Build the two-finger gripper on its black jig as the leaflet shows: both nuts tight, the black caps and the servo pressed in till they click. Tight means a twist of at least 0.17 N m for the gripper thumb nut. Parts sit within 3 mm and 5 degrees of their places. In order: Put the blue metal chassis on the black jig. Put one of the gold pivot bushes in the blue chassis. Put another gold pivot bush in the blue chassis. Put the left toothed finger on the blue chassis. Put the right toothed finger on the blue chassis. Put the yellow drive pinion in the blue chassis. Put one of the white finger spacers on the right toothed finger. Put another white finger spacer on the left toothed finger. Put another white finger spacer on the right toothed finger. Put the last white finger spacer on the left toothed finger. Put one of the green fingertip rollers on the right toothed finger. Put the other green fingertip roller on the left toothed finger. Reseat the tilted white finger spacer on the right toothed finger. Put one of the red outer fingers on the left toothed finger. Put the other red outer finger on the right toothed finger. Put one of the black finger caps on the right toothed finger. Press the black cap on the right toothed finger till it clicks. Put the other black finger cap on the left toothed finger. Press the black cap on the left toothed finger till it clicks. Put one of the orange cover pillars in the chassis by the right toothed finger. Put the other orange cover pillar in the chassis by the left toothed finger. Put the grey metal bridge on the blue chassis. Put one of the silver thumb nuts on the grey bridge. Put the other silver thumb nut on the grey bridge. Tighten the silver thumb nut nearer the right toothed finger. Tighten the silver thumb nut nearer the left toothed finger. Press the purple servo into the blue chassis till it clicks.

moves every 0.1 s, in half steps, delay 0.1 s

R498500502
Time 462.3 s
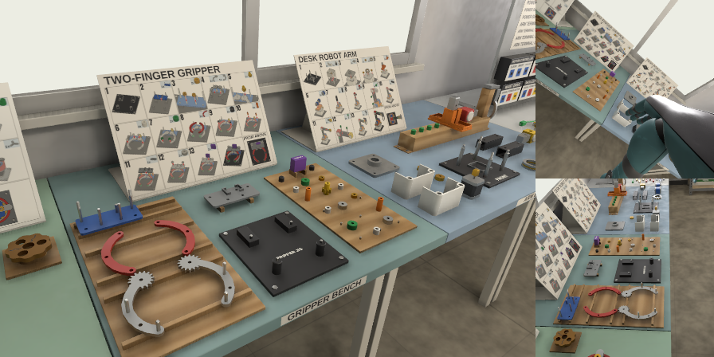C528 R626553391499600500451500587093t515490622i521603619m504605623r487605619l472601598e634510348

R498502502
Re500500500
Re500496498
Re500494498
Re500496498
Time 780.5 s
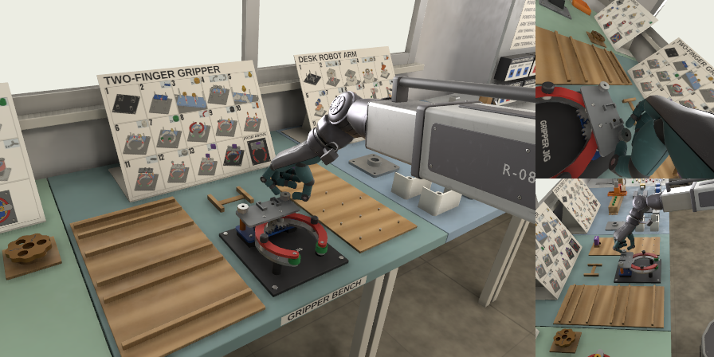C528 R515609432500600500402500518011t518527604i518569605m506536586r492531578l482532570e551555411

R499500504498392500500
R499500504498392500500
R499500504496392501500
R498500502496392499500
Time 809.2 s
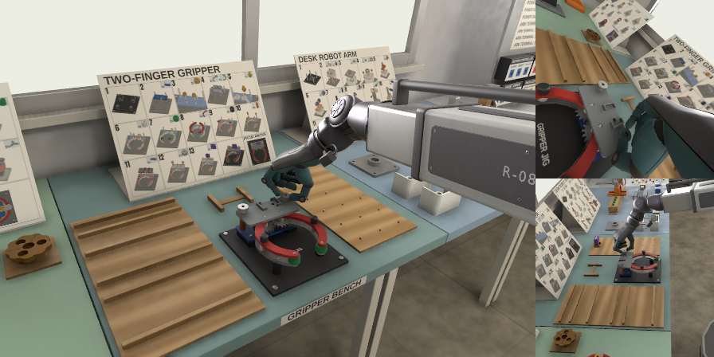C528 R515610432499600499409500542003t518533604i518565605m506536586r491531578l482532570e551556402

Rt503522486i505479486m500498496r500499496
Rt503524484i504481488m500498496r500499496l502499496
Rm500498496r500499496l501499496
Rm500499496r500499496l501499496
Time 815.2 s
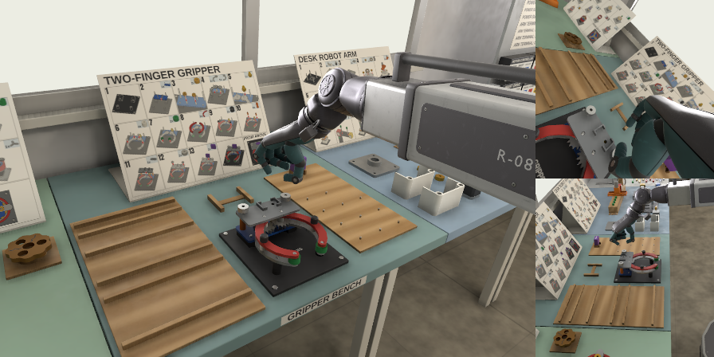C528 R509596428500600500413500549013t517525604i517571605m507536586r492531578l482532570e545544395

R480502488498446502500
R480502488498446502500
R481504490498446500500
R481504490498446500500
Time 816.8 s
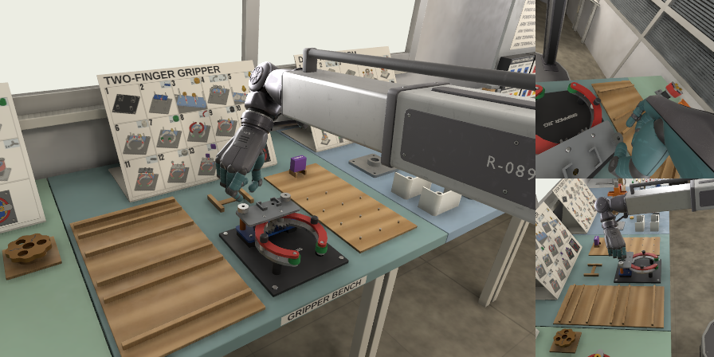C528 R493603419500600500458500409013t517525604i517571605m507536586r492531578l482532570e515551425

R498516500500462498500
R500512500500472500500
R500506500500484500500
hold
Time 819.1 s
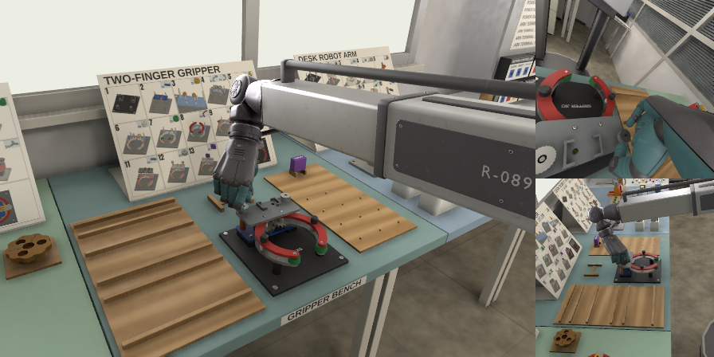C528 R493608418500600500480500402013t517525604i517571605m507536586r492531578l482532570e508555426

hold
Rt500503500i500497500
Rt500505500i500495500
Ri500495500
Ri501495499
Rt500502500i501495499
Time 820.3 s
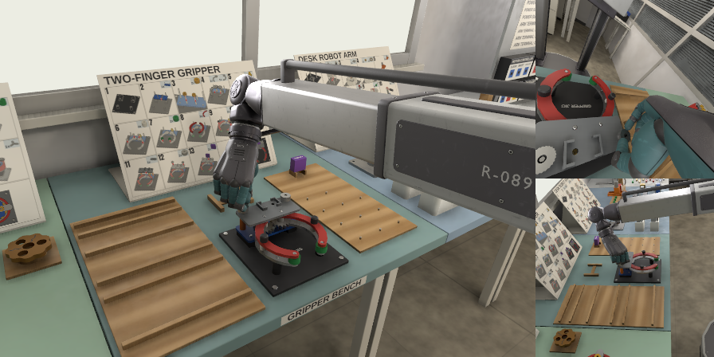C528 R493608418500600500480500402003t517531604i519562604m507536586r492531578l482532570e508555426

R502502502500568500500i501495498m500498496r500499496
R504502501500598500500t500504498m500498496r500499496l501499496
R504504501500608500500t500505497i500494497m500499496r500499496l501500497
R504504501500608502500i501492497m500499496r500499496l501500497
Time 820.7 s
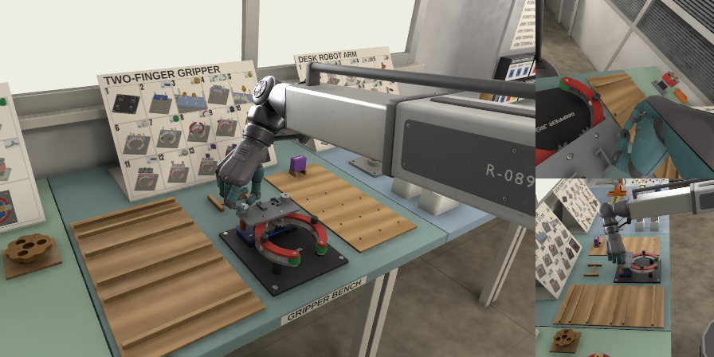C528 R493608418501600499425500434001t517532604i519562604m507534581r492530573l483531565e523555419

R504504499500608502500t500506497m500499496r500499496l501500497
R504504499500608500500i502491496m500499496r500499496l501500497
R504504499500608500500t501507496m500499496r500499496l501500497
R504504499502606500500t501508496i501490495m500499496r500500496l501500497
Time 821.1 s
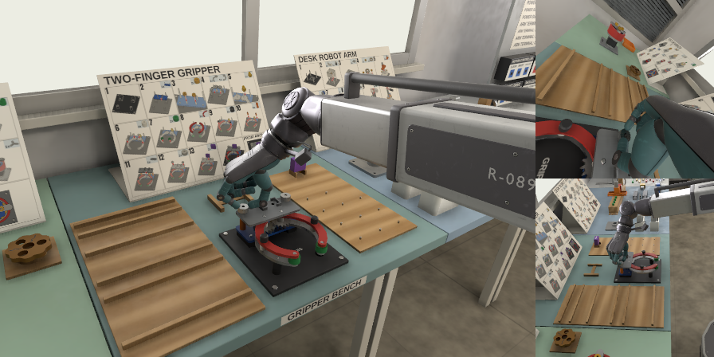C528 R493608418500600498401500511000t517533604i519562604m507533576r492529569l483531560e533554399

R504504497502604500500
R504504497502600502500m500500497r500500497l500500498
R502504500502594502500
R502504498502592500500i502489495m500500497r500500497
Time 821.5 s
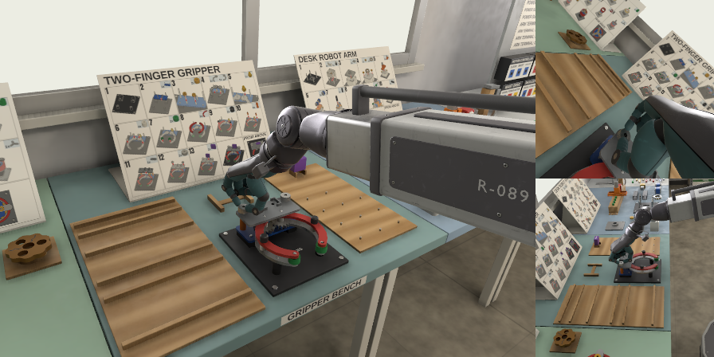C528 R493608418499600499436500577000t518533604i518563604m507532572r492529565l483531557e529554380

R502504498500594498500
R502504498500596498500
R500504500502602498500
R500504500502606498500
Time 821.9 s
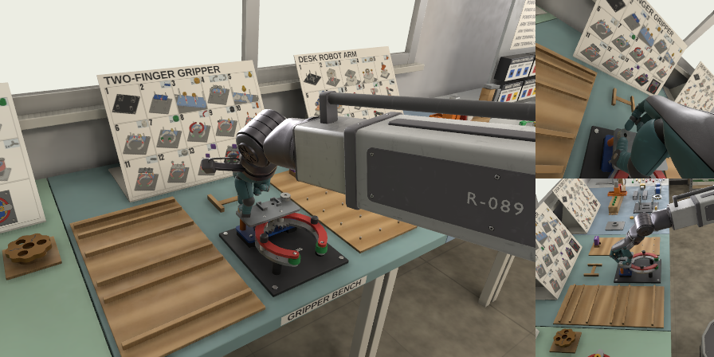C528 R493608418499600499505501600000t518533604i518562604m507532570r492529564l483531557e514554373

R500504500502608498500
R500504500500608498500
R500504500500608498500
R498504502500610498500
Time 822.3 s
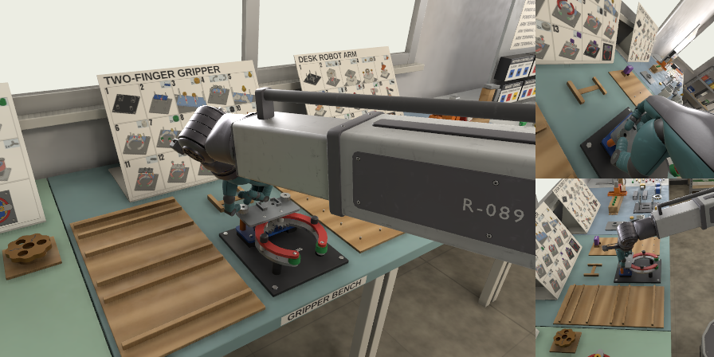C528 R493608418499600501576500564000t519532604i518562604m507532570r492529564l483531557e493555381

R498504502498610500500
R500504502498604500500
R500502502498570498500
R500502502498528498500
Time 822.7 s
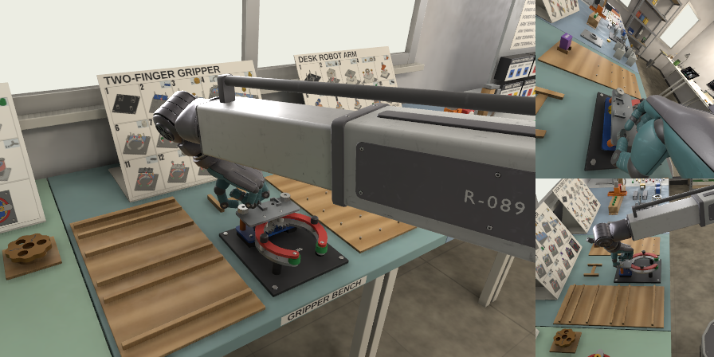C528 R493608418500600502600500499000t518532605i518562604m507532570r492529564l483531557e483555397

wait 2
Rt500505497i501494497
R498502500t500501500i500499500r500500499
Rt500499500i500501500r500500501
Rr499500500
Rt500498500i500501500r500500499
Rt500498500i500502501r500500499
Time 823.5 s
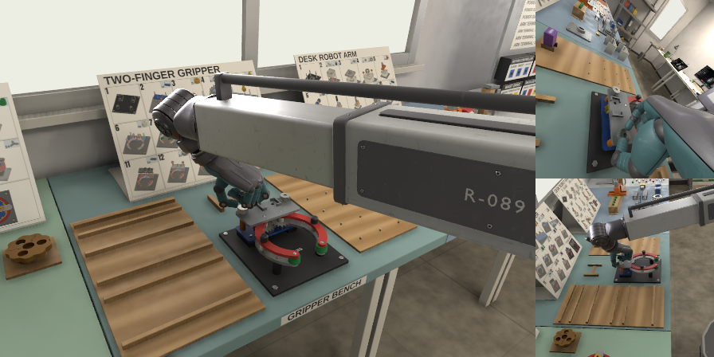C528 R493608418500600501600500497001t518531605i518563604m507532570r492528565l483531557e483555398

Rt500495500i499505501
Ri499507501m500501507r499501505l500500502
Ri499506501m500502509l500500509
Ri500502500m500502509l500500506
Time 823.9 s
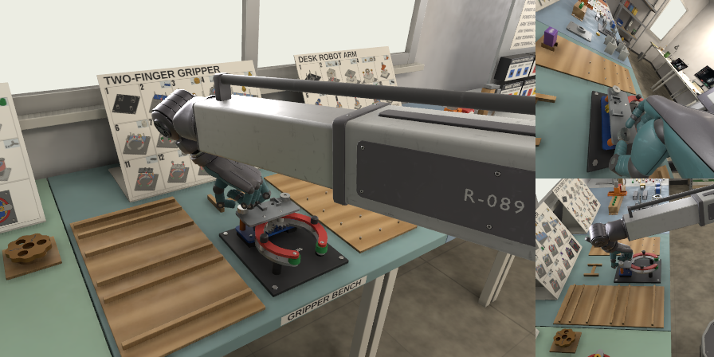C528 R493609418500600501600500497009t518527604i517570605m507533576r492529569l483531560e483555398

R502500502500484500500i500499500m499503509r500502508l500501508
R502500500500442500500m499502508r500502507l500501506
R502500500500408500500m500501505r500501504l500501506
R504500499500394500500m500501503r500500502l500501502
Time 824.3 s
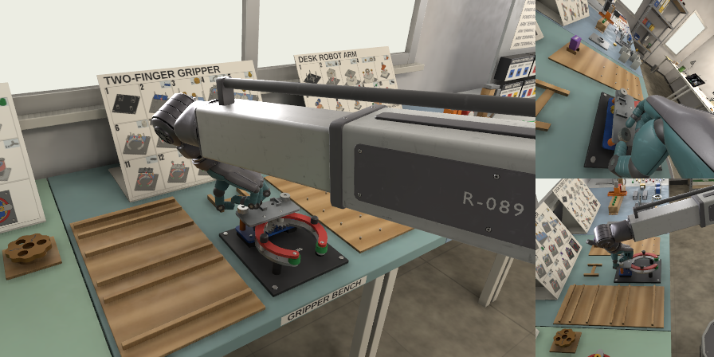C528 R493609418500600501593500536011t518526605i518569605m506535585r492531577l482531568e487555388

R504500499500392500500l500501502
R504498499502392502500
R502498502502392502500
R504500499500392502500
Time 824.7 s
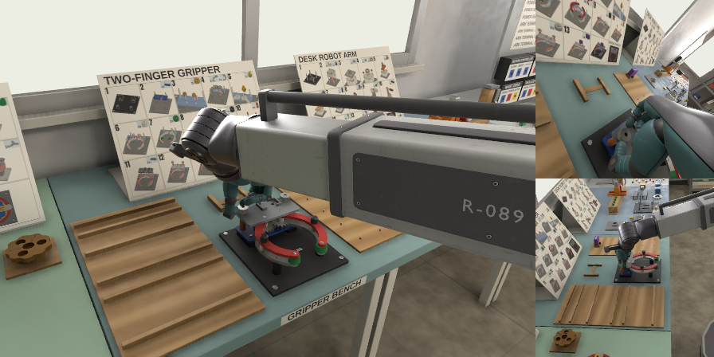C528 R493609418500600500537500593011t518526605i518569605m506536587r492531578l482532570e504555374

R504500501500394502500l500500501
R504498501501398504500
R504498501501402504500
R505498505501406504500
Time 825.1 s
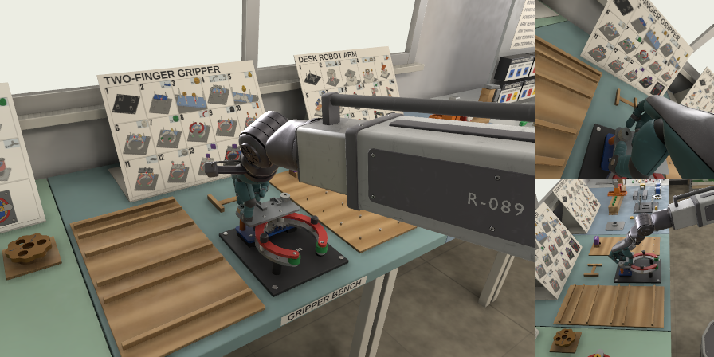C528 R493609417500600499460501592011t518526605i518569605m506536587r492531578l482532570e523554375

R503498508501408504500
R503498506501406504500
R501498506500402502500
R501498506498398502500
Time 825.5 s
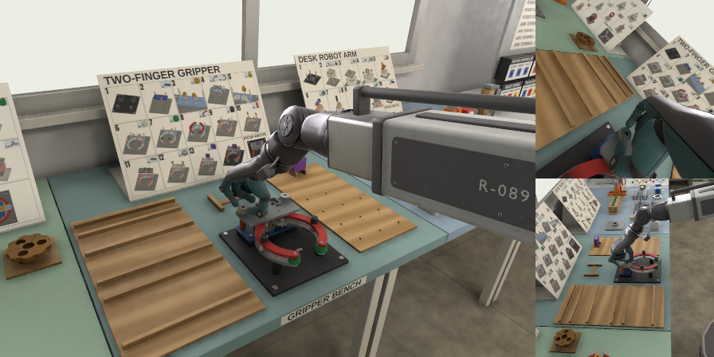C528 R494609418501600500409501542011t518526605i518569605m506536587r492531578l482532570e533554389

R499498506498394502500
R499498506498392502500
R499500506496392501500
R499500504496392501500
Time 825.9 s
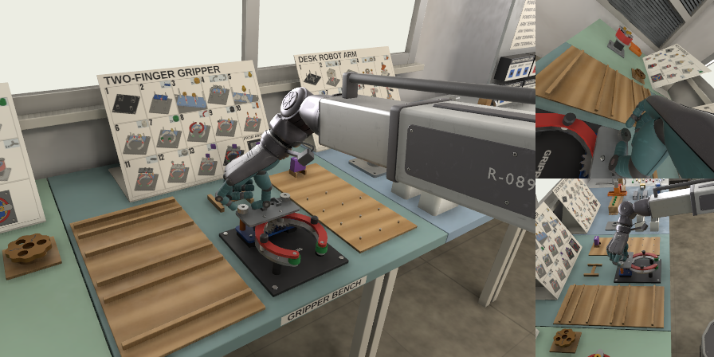C528 R494609418500600501407501463011t518526605i518569605m506536587r492531578l482532570e529555411

R499498504498392500500
R499498504498392498500
R498500502498392498500
R498502502496422499500
